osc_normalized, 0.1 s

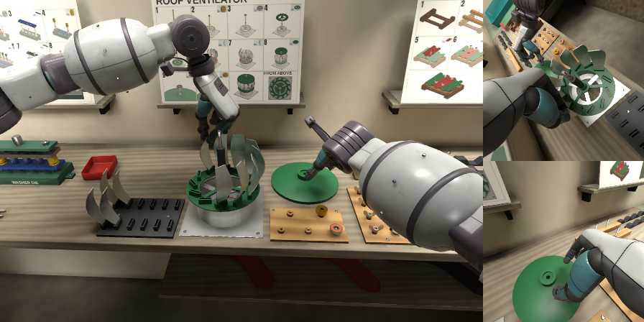R 940 -152 69, 22 49 -84, 91 -41 0, 38, tips 21 18 153, 22 98 154, 8 54 93. L 814 121 180, 4 39 -92, -17 91 38, 0, tips 22 -48 153, 25 -64 155, 9 -56 79. Base. Camera 196 -264 574, 75 36 -55, 41 -91 -3

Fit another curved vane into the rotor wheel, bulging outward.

[0.000, 0.000, 0.000, 0.000, 0.000, 0.000, 0.36, 0.000, 0.000, 0.000, 0.000, 0.000, 0.000, 0.000, 0.000, 0.000, 0.009, -0.010, 0.000, 0.000, 0.000, -0.043, 1.00, -0.008, 0.039, 0.011, -0.004, -0.030, 0.009, 0.000, 0.000, 0.000, 0.000, 0.000, 0.000]
